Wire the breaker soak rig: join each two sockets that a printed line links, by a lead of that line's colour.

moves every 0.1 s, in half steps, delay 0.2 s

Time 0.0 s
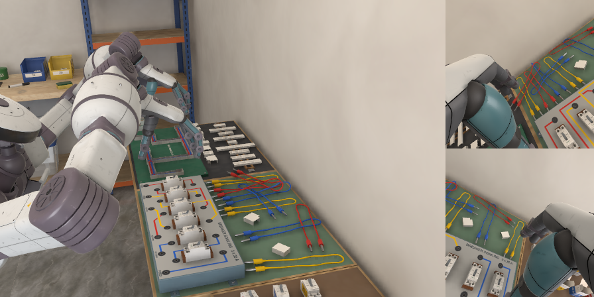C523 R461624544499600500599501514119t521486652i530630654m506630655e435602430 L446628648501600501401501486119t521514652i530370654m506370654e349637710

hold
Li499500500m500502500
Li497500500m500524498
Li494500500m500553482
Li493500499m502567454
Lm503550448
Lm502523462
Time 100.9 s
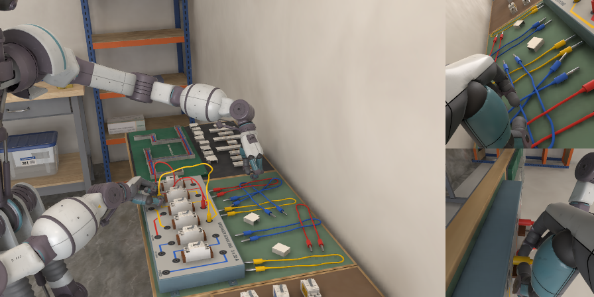C523 R441697618584547529476482596000t521544632i527570635m509555579e350675478 L521698658501600497462503593009t524463633i526421635m509446593e412629729

Rt505516492i504483490 L498504498
R498502498t501506498i501494497 L492522497
R498500498t500499500i500499500 L483542496
R496500498i500500499 L483550496
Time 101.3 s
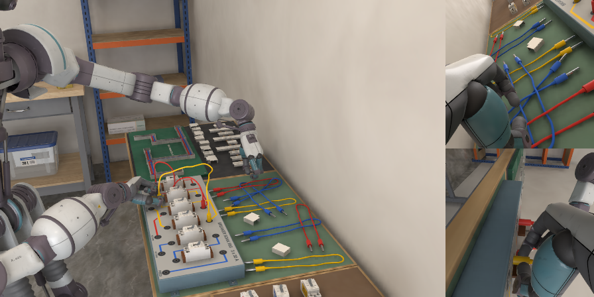C523 R441697618584546529477482596000t520543632i527570636m509555579e350675478 L520700657501600497462503593009t524463633i526421635m509446593e412629729

R496496498i500500499 L490546497e494510499
R494480497t501500499i500500499 L496534498e498506496
R489460495t501498499i500502499 L498522498
R477434494t501492501i499508499m500499504e493494491 L500510498
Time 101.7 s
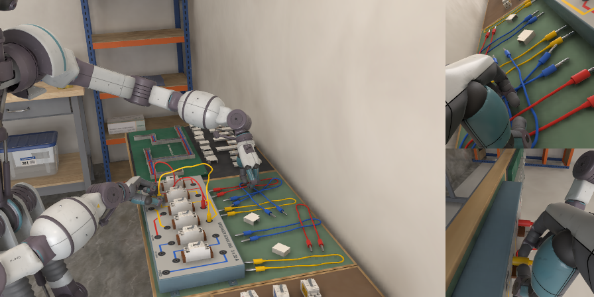C523 R440695618584546529477483596002t520542633i527572636m509555579e350675478 L518710657501600497462503593009t524463633i526421635m509446593e410632728

R465418491t502493501i499510500m500499508
R467402493500500502500t502496501i499507500m500499511
R480402496498500504500t502500500
R490440499m500500506
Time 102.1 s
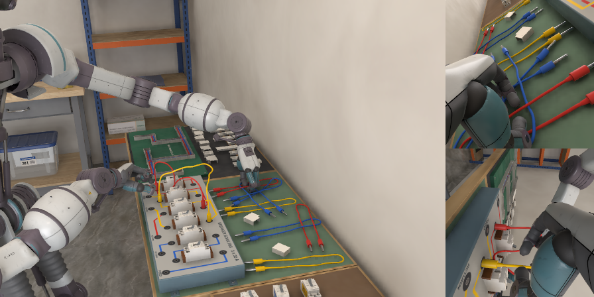C523 R434677616584547529476482596012t522535633i526581635m509554586e350673475 L517711656501600497462503593009t524463633i526421635m509446593e410633727

R498480500t501500500
Rm500501502
Rm500501501
R500500500
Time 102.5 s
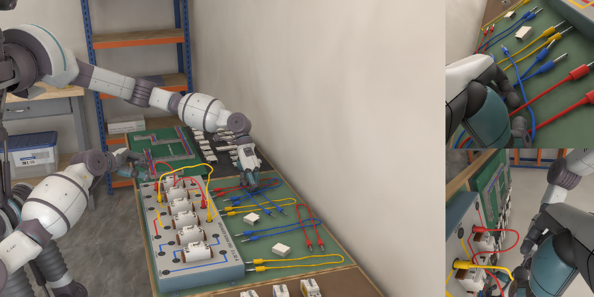C523 R433670616583548529477483596012t524536633i526581635m509554592e353671475 L518711657501600497462503593009t524463633i526421635m509446593e410633727

hold
R502498500 Lt500499500i500501500
R502460500499500506500m500500501 Lt500496500i501504500
R502414500495500513500 Li501505500
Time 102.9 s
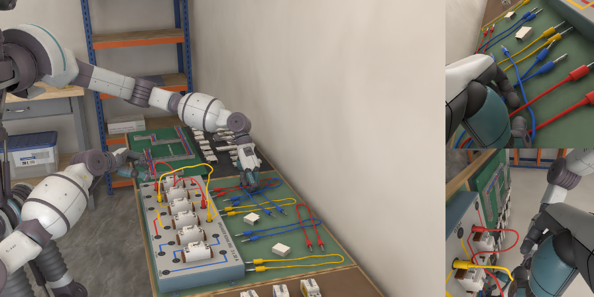C523 R433670616583548529477483596012t524536633i526581635m509555592e354671475 L518711657501600497462503593009t524463633i526421635m509446593e410633727

R512392497492500519500 Lt500496500i501505500
R525394491490498525500 Lt500497500i500505500
R550410481491498527500 Lt500497500i500505500
R575434468489498527500 Lt499497500i500505500
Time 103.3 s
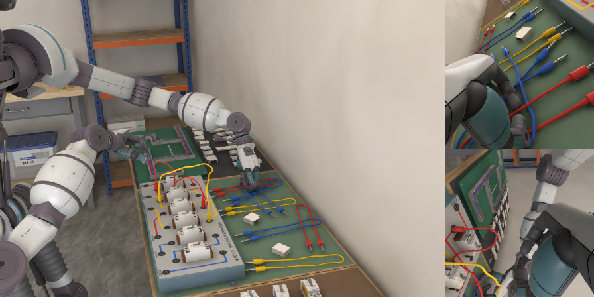C523 R435649615576559527478485596012t524535633i526581635m509555593e374661476 L517711657501600497462503593002t524458634i527427635m509446593e410633727

R592462459489496527500 Lt500496500i501505500
R600480454491496527500e557422484 Lt500496500i501505500
R602492454491498527500e546438495 Lt500495500i500505500
R602496454491498527500e545446504 Lt500495499i500505499
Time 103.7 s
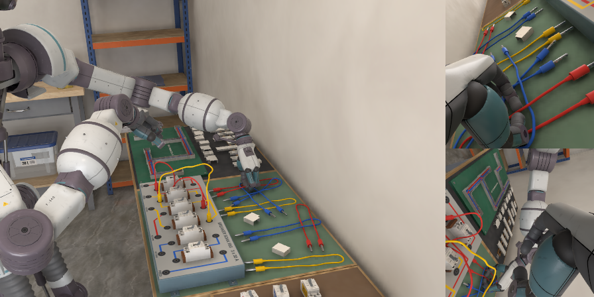C523 R453640606562575522479489597012t524535633i526581635m509555593e391641472 L518711656501600497462503593000t524455634i528432636m509446593e410633727

R602496456490498523500 Lt500498499i500501499
R602502456490500521500 Lt501492495i502508495m500500499
R598506454493500515500 Lt502483490i503516490m500500496
R592516457495500509500 Lt504476485i505523484
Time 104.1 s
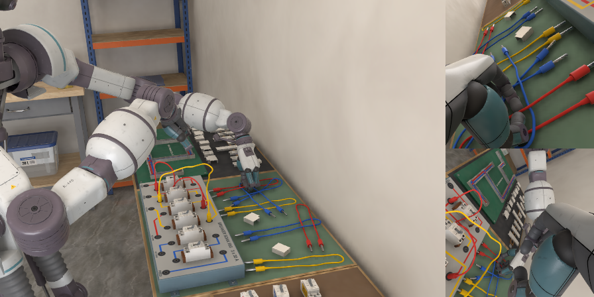C523 R475640596547587517479492598012t524535633i526581635m509555593e401630474 L517711657501600497462503593000t524454634i528433636m509446592e410633727

R563534470496500504500 Li504521486m500500496
R529544487 Lm500500496
R508536495 Lm500500496
R500514498 Lm500500496
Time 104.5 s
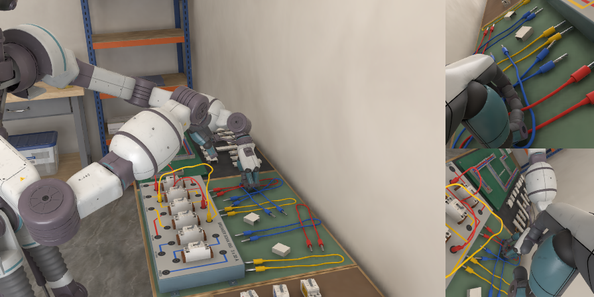C523 R489647589542589516479492598012t524535633i526581635m509555593e403630477 L518711656501600497462503593000t524450632i529438634m509446587e410633727

Lm500500496
Lm500500496
Lm500500496
Lm500499497
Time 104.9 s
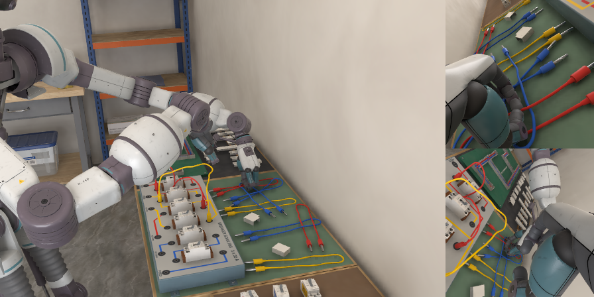C523 R489648589543589516480493598012t524535633i526581635m509555593e403631477 L517711657501600497462503593000t524450632i528437634m509445582e410633727

Lm500499498
L498498500t503483490i503514490m500500501
L500496500t501496496i500501497m500501507
L500494500t500509500i498487501m500500507
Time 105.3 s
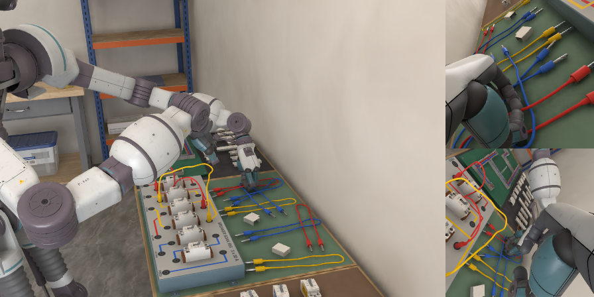C523 R489648589543589515480493598012t524535633i526581635m509555593e403631477 L517711656501600497462503593000t524450632i528437634m509445580e410633728

L500494500t501512501i498484502m500500507
Lt501513502i498484502
Lt500507502i499492501m500500506
Lt500502501i500499500m500500505
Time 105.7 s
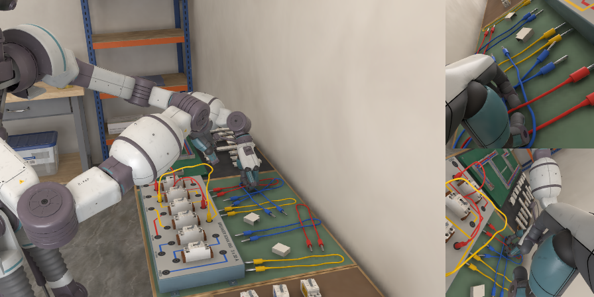C523 R489648589543589515480493598012t524535633i526581635m509555593e403631477 L517710657501600497462503593007t524461633i526422635m509445588e410632728

hold
hold
L500502500
L500506500
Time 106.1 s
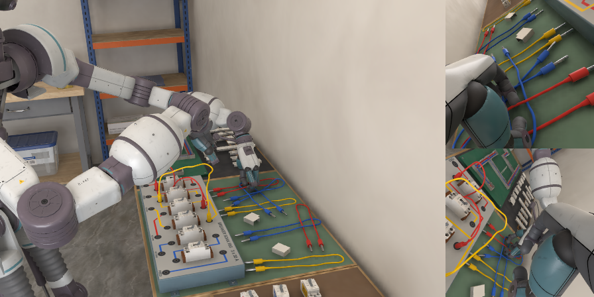C523 R489648589543589515480493598012t524535633i526581635m509555593e403631477 L517710657501600497462503593009t524463634i526421635m509445593e410632728

L500508500
hold
hold
hold
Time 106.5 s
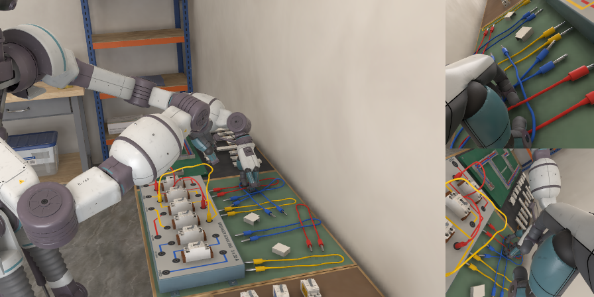C523 R489648589543589515480493598012t524535633i526581635m509555593e403631477 L517711657501600497462503593009t524463634i526421635m509445593e410633727

Lt500497499i500501500
Lt500494499i500505500
hold
Li501505500
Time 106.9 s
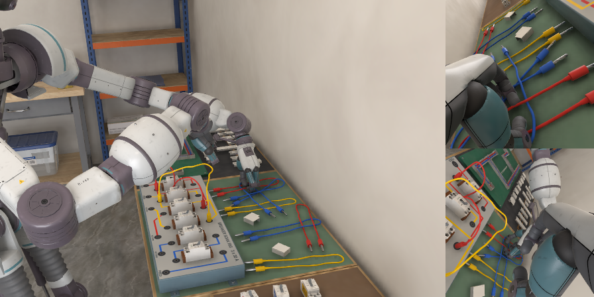C523 R489648589543589515480493598012t524535633i526581635m509555593e403631477 L517711657501600497462503593006t524460633i526422635m509445593e410633727

Li501505500
Lt500499500i501505500
Lt499498500i500505500
Lt499497500i500505500
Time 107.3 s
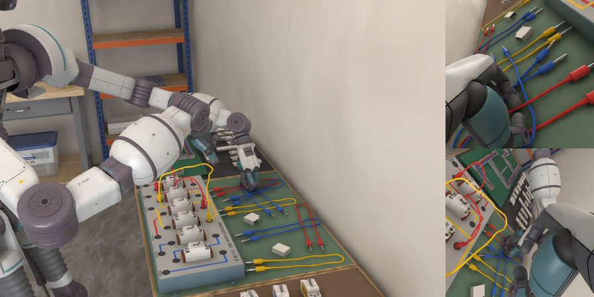C523 R489648589543589515480493598012t524535633i526581635m509555593e403631477 L517711657501600497462503593000t525457633i527429635m509445593e410633727

Lt500496500i500505500
Li500505500
Lt501496500i501505499
Lt500496500
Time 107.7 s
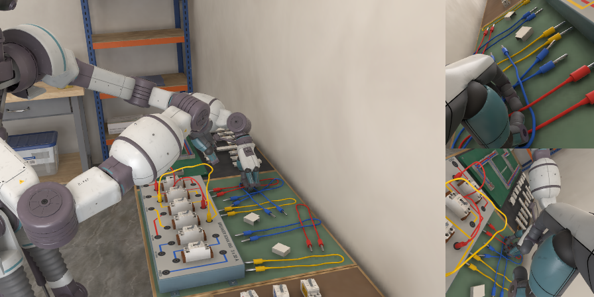C523 R489648589543589515480493598012t524535633i526581635m509555593e403631477 L517711657501600497462503593000t524454633i528434636m509445593e410633727

Lt500499499i500501499
Lt501491495i502509494m500500498
Lt503483490i504517488m500501496
Lt504477486i505522484
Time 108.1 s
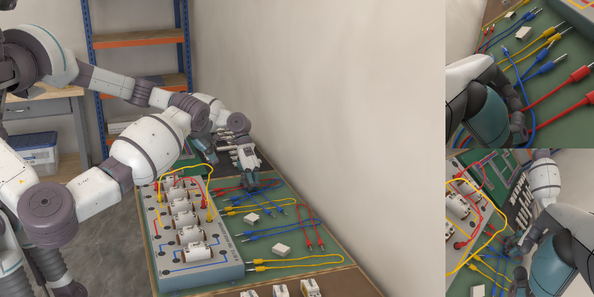C523 R489648589543589515480493598012t524535633i526581635m509555593e403631477 L517711657501600497462503593000t524453633i528435636m509445592e410633727

L500494500t503479488i504520486m500500496
L500482500m500500496
L500464500m500500496
L500444500m500500496
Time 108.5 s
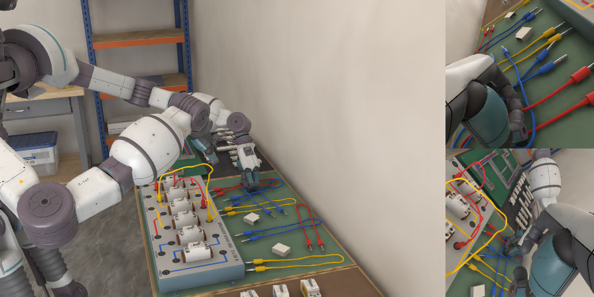C523 R489648589543589515480493598012t524535633i526581635m509555593e403631477 L518709657501600497462503593000t524451632i528438634m509446587e410632728

L500430500m500500496
L498420500t504479488m500500496
L498416502500504500500m500500496
L500414502m500499497e506462516
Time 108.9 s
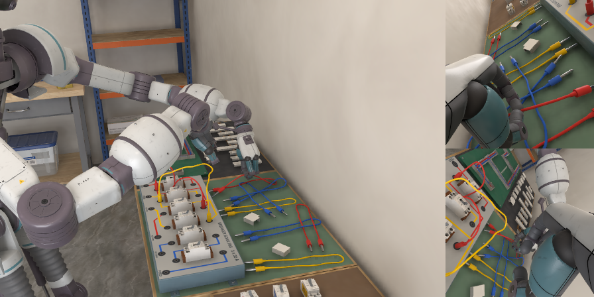C523 R489648589543589516480493598012t524535633i526581635m509555593e403631477 L517695657501600497462503592000t524451632i529438634m509446582e410626732

L500414502500506500500
L500414502498506500500m500499499
L500414502498506502500m500499499
L500412502500508502500
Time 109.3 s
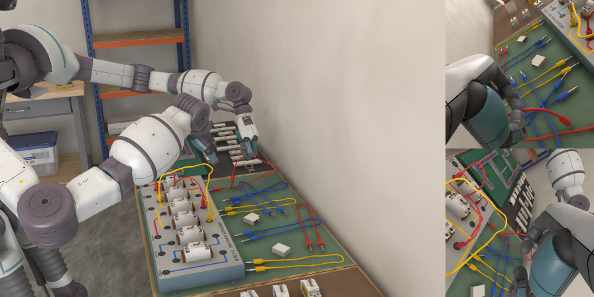C523 R489648589543589515480493598012t524535633i526581635m509555593e403631477 L517676657502600497466504594000t524451632i529438634m509445579e411619735

L500414500500508500500
L500414502500506500500
L500414502500506500500e512468501
L500414502500506502500
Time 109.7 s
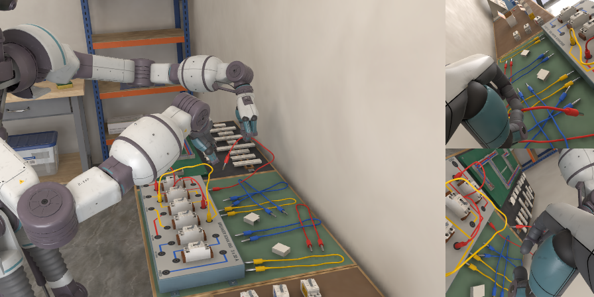C523 R489648589543589515480493598012t524535633i526581635m509555593e403631477 L517657658502600497471504596000t524451632i529438634m509444579e413614735

L500414504500504502500
L498420502500504502500
L498424502
L500434502
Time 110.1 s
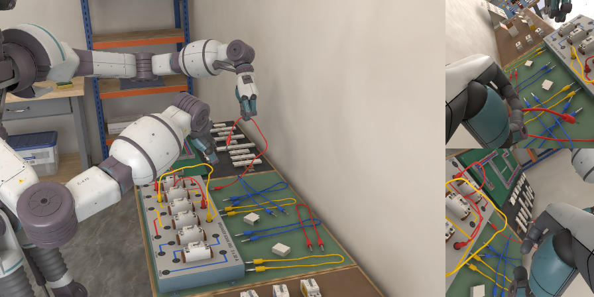C523 R489648589543589515480493598012t524535633i526581635m509555593e403631477 L517638658501600497474503597000t524451632i529438634m509444579e415608735

L498444502500500500500
L498450502
L498452502
L498454500e508480499
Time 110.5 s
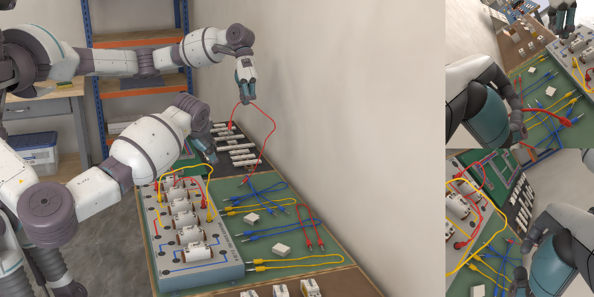C523 R489648589543589515480493598012t524535633i526581635m509555593e403631477 L517625659502600497475504597000t524451632i529438634m509444579e417604734

L498454498
L496452498
L495452494
L493454493
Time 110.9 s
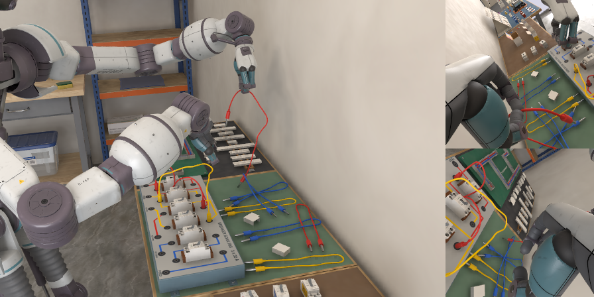C523 R489648589543589515480493598012t524535633i526581635m509555593e403631477 L516615659501600497475503597000t524451632i529438634m509444579e419601734

L491454489
L491454487
L490456485
L488458481
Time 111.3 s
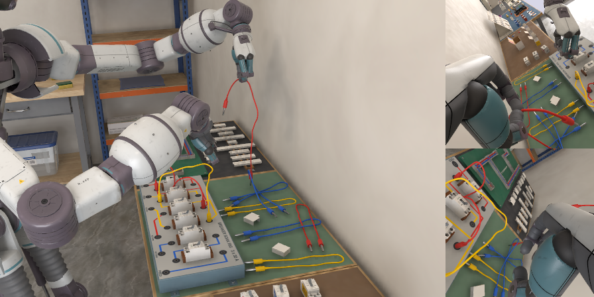C523 R489648589543589515480493598012t524535633i526581635m509555593e403631477 L514605657501600497475503597000t524451632i529438634m509444579e421598732

L486458479
L484460479
L486462481
L488466483
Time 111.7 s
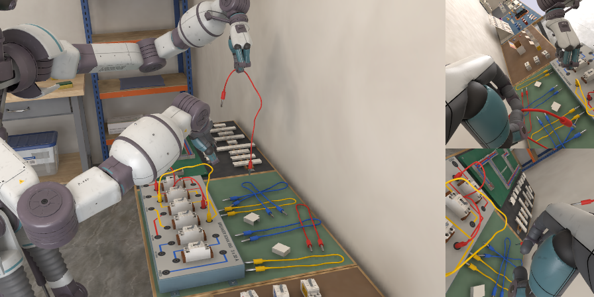C523 R489648589543589515480493598012t524535633i526581635m509555593e403631477 L511596652502600497475503597000t524451632i529438634m509444579e424596731

L493478489
L497490494
Le498494502
hold
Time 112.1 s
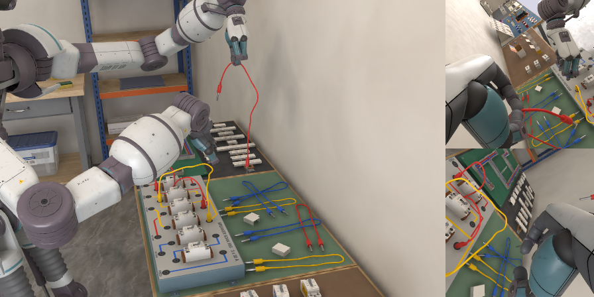C523 R489648589543589515480493598012t524535633i526581635m509555593e403631477 L509591650501600497475503597000t524451632i529438634m509444579e425594729

hold
hold
hold
hold
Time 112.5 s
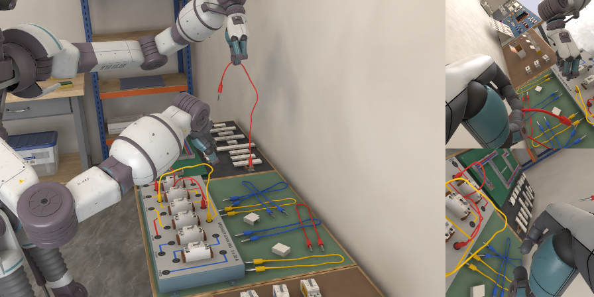C523 R489648589543589515480493598012t524535633i526581635m509555593e403631477 L509591650501600497475504597000t524451632i529438634m509444579e425593730

hold
hold
hold
hold
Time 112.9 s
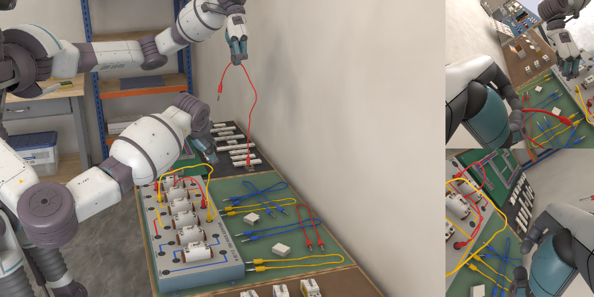C523 R489648589543589515480493598012t524535633i526581635m509555593e403631477 L509591650501600497475504597000t524451632i529438634m509444579e425593730

hold
hold
hold
hold
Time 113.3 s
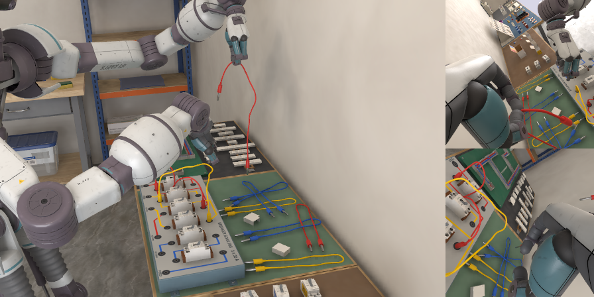C523 R489648589543589515480493598012t524535633i526581635m509555593e403631477 L509591650501600497475504597000t524451632i529438634m509444579e425593730

hold
hold
hold
hold
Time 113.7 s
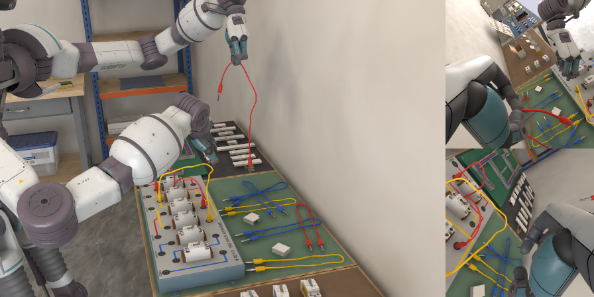C523 R489648589543589515480493598012t524535633i526581635m509555593e403631477 L509591650501600497475504597000t524451632i529438634m509444579e425593730

hold
hold
hold
hold
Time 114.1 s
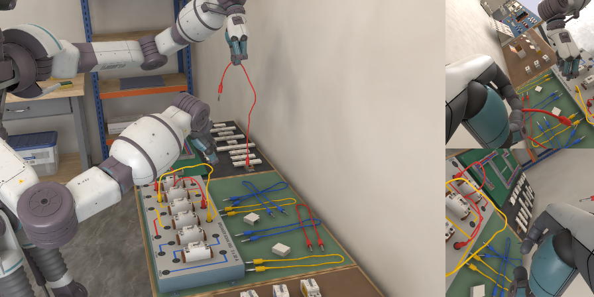C523 R489648589543589515480493598012t524535633i526581635m509555593e403631477 L509591650501600497475504597000t524451632i529438634m509444579e425593730

hold
hold
hold
hold
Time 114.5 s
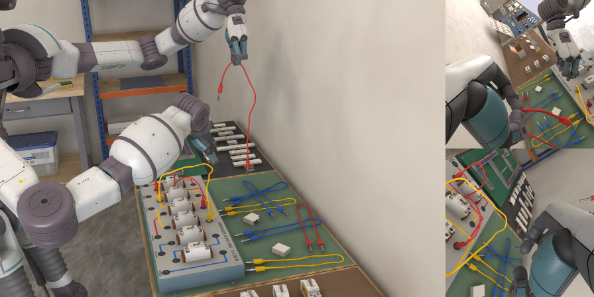C523 R489648589543589515480493598012t524535633i526581635m509555593e403631477 L509591650501600497475504597000t524451632i529438634m509444579e425593730

hold
hold
hold
hold
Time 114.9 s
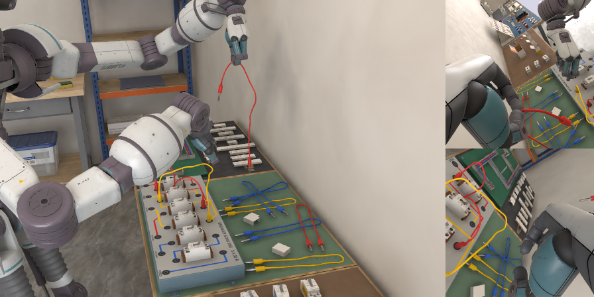C523 R489648589543589515480493598012t524535633i526581635m509555593e403631477 L509591650501600497475504597000t524451632i529438634m509444579e425593730

hold
hold
hold
hold
